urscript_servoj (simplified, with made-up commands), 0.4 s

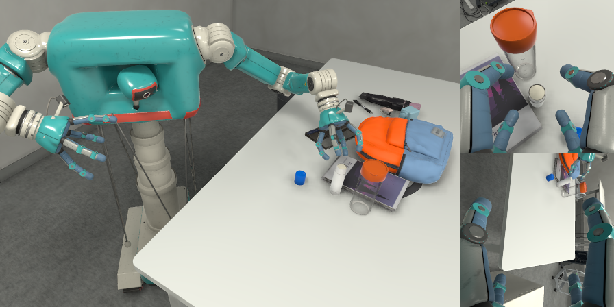R joints 56 41 -33 111 99 -68 41, 419 -33 250, -6 83 -55, 91 26 31, 126, tips 0 -73 123, 72 0 123, 0 72 123, -72 0 123. L joints -18 51 38 120 -124 70 -36, 378 595 143, 73 13 -67, 60 -61 52, 74, tips 0 44 123, 44 0 123, 0 -44 123, -44 0 123. Torso joints 377. Camera 1018 191 678, -78 10 -62, 13 99 0
right: servoj([0.9710, 0.7201, -0.5703, 1.9320, 1.7310, -1.1903, 0.7181])
right: rq_move(0)
right: set_thumb([0.000, -0.073, 0.123])
right: set_index([0.072, 0.000, 0.123])
right: set_middle([0.000, 0.072, 0.123])
right: set_ring([-0.072, 0.000, 0.123])
left: servoj([-0.3138, 0.8839, 0.6625, 2.0946, -2.1718, 1.2150, -0.6370])
left: rq_move(105)
left: set_thumb([0.000, 0.044, 0.123])
left: set_index([0.044, 0.000, 0.123])
left: set_middle([0.000, -0.044, 0.123])
left: set_ring([-0.044, 0.000, 0.123])
set_torso([0.377])

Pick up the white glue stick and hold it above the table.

left: servoj([-0.2966, 0.8121, 0.5505, 2.0173, -2.2580, 1.1033, -0.6897])
left: rq_move(134)
left: set_thumb([0.000, 0.036, 0.123])
left: set_index([0.037, 0.000, 0.123])
left: set_middle([0.000, -0.037, 0.123])
left: set_ring([-0.037, 0.000, 0.123])
